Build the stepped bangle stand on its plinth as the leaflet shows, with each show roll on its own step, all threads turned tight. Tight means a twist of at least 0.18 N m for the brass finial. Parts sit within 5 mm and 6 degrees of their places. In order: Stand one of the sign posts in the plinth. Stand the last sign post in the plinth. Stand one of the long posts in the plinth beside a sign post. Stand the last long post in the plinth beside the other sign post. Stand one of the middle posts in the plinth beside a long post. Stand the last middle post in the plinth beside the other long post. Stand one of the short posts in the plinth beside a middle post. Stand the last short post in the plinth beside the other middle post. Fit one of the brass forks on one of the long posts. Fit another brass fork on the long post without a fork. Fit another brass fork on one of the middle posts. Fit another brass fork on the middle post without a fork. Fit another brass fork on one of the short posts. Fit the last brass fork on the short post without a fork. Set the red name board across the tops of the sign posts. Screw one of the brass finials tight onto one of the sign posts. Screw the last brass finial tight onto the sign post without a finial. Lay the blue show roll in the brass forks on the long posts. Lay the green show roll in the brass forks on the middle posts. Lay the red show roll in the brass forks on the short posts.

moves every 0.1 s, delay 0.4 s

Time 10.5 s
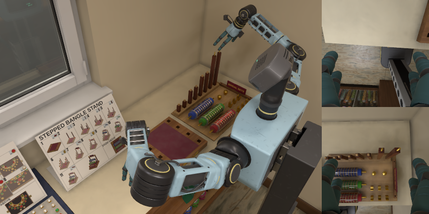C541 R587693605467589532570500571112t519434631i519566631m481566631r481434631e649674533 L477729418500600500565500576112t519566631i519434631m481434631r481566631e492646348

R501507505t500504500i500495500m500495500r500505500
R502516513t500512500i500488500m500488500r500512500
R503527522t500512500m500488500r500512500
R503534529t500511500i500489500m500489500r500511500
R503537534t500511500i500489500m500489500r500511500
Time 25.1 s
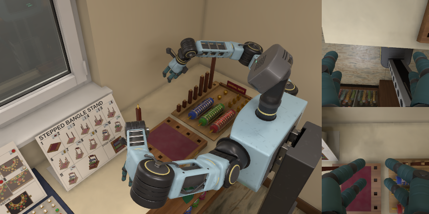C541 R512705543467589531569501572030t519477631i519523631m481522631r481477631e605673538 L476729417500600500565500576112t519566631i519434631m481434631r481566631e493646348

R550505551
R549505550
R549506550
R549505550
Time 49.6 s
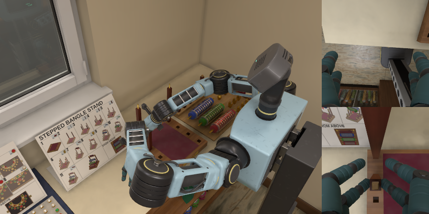C541 R480749492464587534569500572030t519477631i519523631m481515629r481486629e566693511 L476729417500600500565500576112t519566631i519434631m481434631r481566631e492645348

Rm500507500r500493500
Rm500504502r500495502
Rm500501502r500498502
Rm500499502r500500502
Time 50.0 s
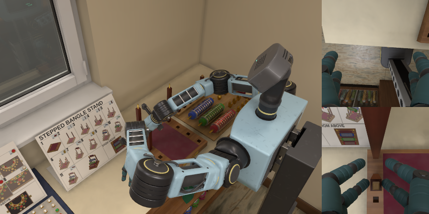C541 R481749492464587534569500572030t519477631i519523631m481519628r481482629e567693511 L476729417500600500565500576112t519566631i519434631m481434631r481566631e492645348

Rm500500502
hold
hold
R503489498
R506477496
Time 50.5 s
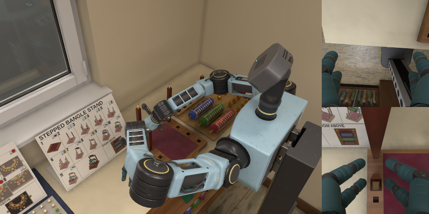C541 R481749492464587534569500572030t519477631i519523631m481522630r481477630e567693511 L476729417500600500565500576112t519566631i519434631m481434631r481566631e492645348

R512463497
R518457501
R529466516
R539481533
R547493545
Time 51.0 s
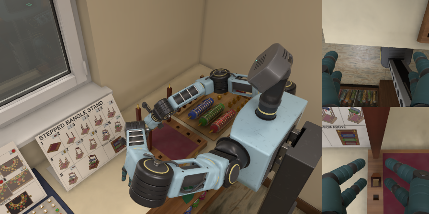C541 R481744491464587534569500572030t519477631i519523631m481523631r481477631e567692512 L476729417500600500565500576112t519566631i519434631m481434631r481566631e492645348

R550498550500501499500
R551499550
R550499550
R550499549
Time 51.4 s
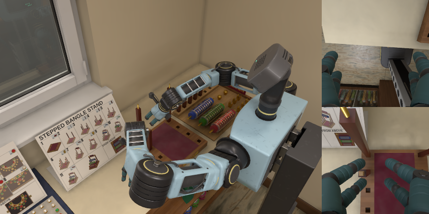C541 R491734497463586534569501572030t519477631i519523631m481523631r481477631e573687520 L476729417500600500565500576112t519566631i519434631m481434631r481566631e492646348

R550500550
R551500550
R551500551
R550500550
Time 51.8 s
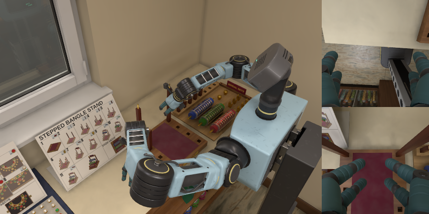C541 R507734513463586534569501572030t519477631i519523631m481523631r481477631e591687532 L476729418500600500565500576112t519566631i519434631m481434631r481566631e492646348

R549500551
R546501553
R542502555
R538503558
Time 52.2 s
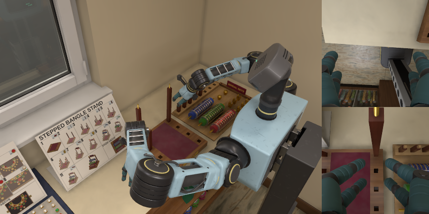C541 R524734530464587534569500572030t519477631i519523631m481523631r481477631e613685539 L476729418500600500565500576112t519566631i519434631m481434631r481566631e492646348

R534503560
R532503562501501500500
R530504562
R530505562
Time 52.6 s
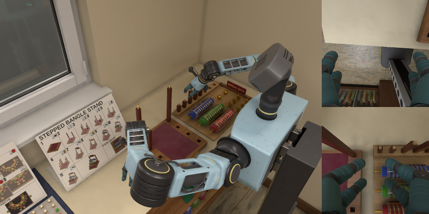C541 R539734548464587534569500572030t519477631i519523631m481523631r481477631e633684538 L476729417500600500565500576112t519566631i519434631m481434631r481566631e492646348

R529504561
R528504560
R525505556
R520507550
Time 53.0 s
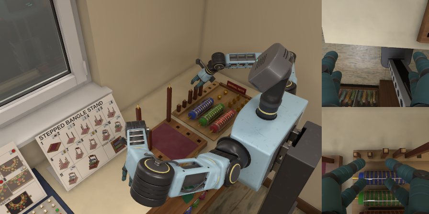C541 R550736569464587535570500572030t519477631i519523631m481523631r481477631e644682535 L476729418500600500565500576112t519566631i519434631m481434631r481566631e492646348

R514508542e490500504
R508507532
R505505523
R502503512
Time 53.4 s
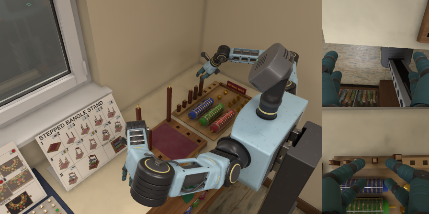C541 R559738589464587534570500572030t519477631i519523631m481523631r481477631e647682534 L477729418500600500565500576112t519566631i519434631m481434631r481566631e492646348

hold
R501500500
hold
hold
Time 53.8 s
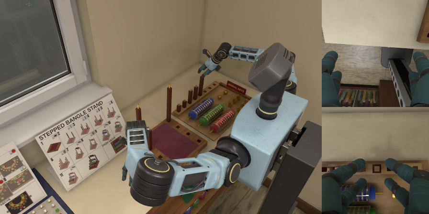C541 R562740600464587535570500572030t519477631i519523631m481523631r481477631e643682535 L476729418500600500565500576112t519566631i519434631m481434631r481566631e492645348

hold
hold
R499499498
hold
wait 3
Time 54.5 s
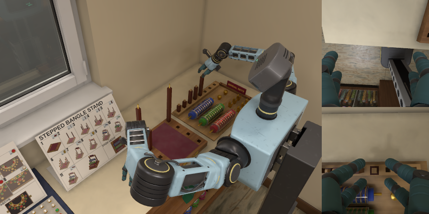C541 R562741601464587535570500571030t519477631i519523631m481523631r481477631e643683536 L476729418500600500565500576112t519566631i519434631m481434631r481566631e492645348

R498505501
R495511503
R492516506
R491518507
R493516506
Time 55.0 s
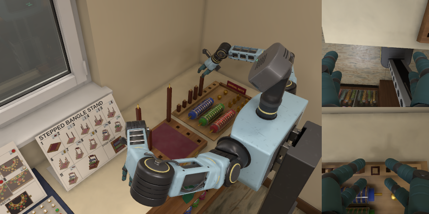C541 R562741600464587535570500571030t519477631i519523631m481523631r481477631e643683536 L476729418500600500565500576112t519566631i519434631m481434631r481566631e492645348

R495512504
R497507501
hold
hold
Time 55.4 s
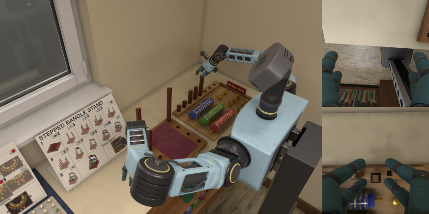C541 R559746603465587535570500572030t519477631i519523631m481523631r481477631e639684537 L476729418500600500565500576112t519566631i519434631m481434631r481566631e492645348

hold
Rm500492500r500506501
Rm500488496r500512496
Rm500488496r500512496
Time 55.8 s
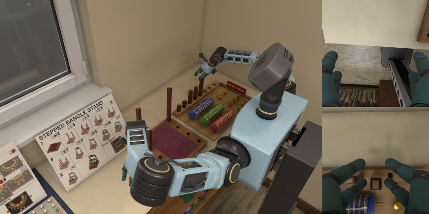C541 R558749604465587535570500571030t519477631i519523631m481523631r481477631e637686537 L477729418500600500565500576112t519566631i519434631m481434631r481566631e492645348

Rm500488496r500512496
Rm500488495r500512495
hold
hold
hold
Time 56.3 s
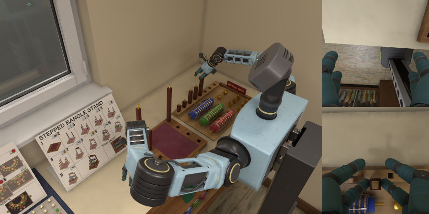C541 R558749604464587535570500571030t519477631i519523631m481515630r481485629e636686537 L476729418500600500565500576112t519566631i519434631m481434631r481566631e492645348

hold
R501491499
R501483499
R502473498
R504466494
R511462485
R516463473
R510469459
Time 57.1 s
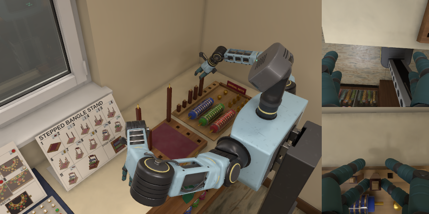C541 R558747604464587535570500572030t519477631i519523631m481515629r481485629e637685537 L476729418500600500565500576112t519566631i519434631m481434631r481566631e492645348

R498477446499499500500
R482487439
R472495436
R465499436
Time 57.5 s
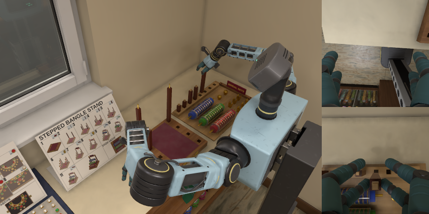C541 R561736600464586536570499571030t519477631i519523631m481515629r481485629e643682536 L476729418500600500565500576112t519566631i519434631m481434631r481566631e492645348

R463500436
R464499436e475502509
R464499436e468500510
R464502437
